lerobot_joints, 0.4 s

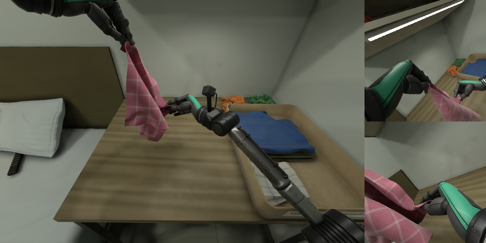R joints 38 23 -36 104 37 -36 76, 586 50 984, 17 93 -32, 99 -15 8, 0, tips 15 44 124, 22 53 126, 2 49 125, -12 47 122, -28 49 109. L joints 77 48 -30 105 78 -69 15, 562 138 1204, 30 -41 -86, -75 45 -48, 0, tips 13 -44 124, 22 -48 125, 5 -49 127, -13 -47 122, -27 -49 109. Torso joints 225. Base. Head 0 32. Camera 154 0 1284, 76 0 -65, 0 -100 0
{"right_j1.pos": 38.2, "right_j2.pos": 22.5, "right_j3.pos": -35.9, "right_j4.pos": 104.5, "right_j5.pos": 36.5, "right_j6.pos": -35.6, "right_j7.pos": 76.1, "right_grip.pos": 0, "right_thumb_x.pos": 14.8, "right_thumb_y.pos": 44.4, "right_thumb_z.pos": 123.9, "right_index_x.pos": 21.9, "right_index_y.pos": 52.8, "right_index_z.pos": 126.3, "right_middle_x.pos": 2.3, "right_middle_y.pos": 49.2, "right_middle_z.pos": 125.0, "right_ring_x.pos": -12.1, "right_ring_y.pos": 47.1, "right_ring_z.pos": 121.9, "right_little_x.pos": -27.9, "right_little_y.pos": 49.1, "right_little_z.pos": 108.8, "left_j1.pos": 76.5, "left_j2.pos": 47.8, "left_j3.pos": -29.6, "left_j4.pos": 105.2, "left_j5.pos": 78.3, "left_j6.pos": -69.1, "left_j7.pos": 15.4, "left_grip.pos": 0, "left_thumb_x.pos": 13.4, "left_thumb_y.pos": -44.3, "left_thumb_z.pos": 123.8, "left_index_x.pos": 22.0, "left_index_y.pos": -48.3, "left_index_z.pos": 125.0, "left_middle_x.pos": 4.8, "left_middle_y.pos": -48.7, "left_middle_z.pos": 126.6, "left_ring_x.pos": -12.8, "left_ring_y.pos": -47.3, "left_ring_z.pos": 121.6, "left_little_x.pos": -27.4, "left_little_y.pos": -49.4, "left_little_z.pos": 109.4, "t1.pos": 224.8, "forward.pos": 0.0, "left.pos": 0.0, "turn_left.pos": 0.0, "pan.pos": 0.0, "tilt.pos": 32.1}

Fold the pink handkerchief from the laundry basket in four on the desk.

{"right_j1.pos": 47.9, "right_j2.pos": 30.2, "right_j3.pos": -38.6, "right_j4.pos": 104.5, "right_j5.pos": 48.2, "right_j6.pos": -43.5, "right_j7.pos": 67.2, "right_grip.pos": 0, "right_thumb_x.pos": 20.3, "right_thumb_y.pos": 80.8, "right_thumb_z.pos": 102.8, "right_index_x.pos": 18.5, "right_index_y.pos": 28.4, "right_index_z.pos": 114.3, "right_middle_x.pos": 4.9, "right_middle_y.pos": 38.4, "right_middle_z.pos": 119.5, "right_ring_x.pos": -12.1, "right_ring_y.pos": 47.1, "right_ring_z.pos": 121.9, "right_little_x.pos": -27.1, "right_little_y.pos": 49.8, "right_little_z.pos": 108.7, "left_j1.pos": 72.5, "left_j2.pos": 49.0, "left_j3.pos": -26.3, "left_j4.pos": 101.6, "left_j5.pos": 86.3, "left_j6.pos": -68.0, "left_j7.pos": 4.9, "left_grip.pos": 0, "left_thumb_x.pos": 20.3, "left_thumb_y.pos": -80.1, "left_thumb_z.pos": 102.5, "left_index_x.pos": 17.9, "left_index_y.pos": -26.7, "left_index_z.pos": 114.1, "left_middle_x.pos": 5.2, "left_middle_y.pos": -35.8, "left_middle_z.pos": 118.7, "left_ring_x.pos": -12.8, "left_ring_y.pos": -47.2, "left_ring_z.pos": 121.6, "left_little_x.pos": -27.4, "left_little_y.pos": -49.9, "left_little_z.pos": 109.4, "t1.pos": 225.1, "forward.pos": 0.0, "left.pos": 0.1, "turn_left.pos": 0.0, "pan.pos": 0.0, "tilt.pos": 32.2}
